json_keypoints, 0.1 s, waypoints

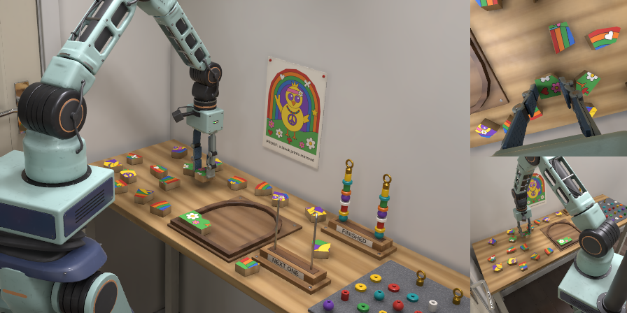R 515 -153 57, 1 0 -100, 48 88 0, 47. Base. Camera -1116 -807 848, 87 30 -39, 34 -94 4
{"arm": {"points": [514.5, -152.8, 177.5, 499.4, -182.5, 57.5, 531.3, -124.1, 57.5]}, "base": [0.0, 0.0, 0.000]}

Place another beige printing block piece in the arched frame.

{"arm": {"points": [499.8, -159.0, 195.7, 485.8, -185.5, 75.6, 514.2, -131.6, 75.8]}, "base": [0.1, -0.4, -0.001]}
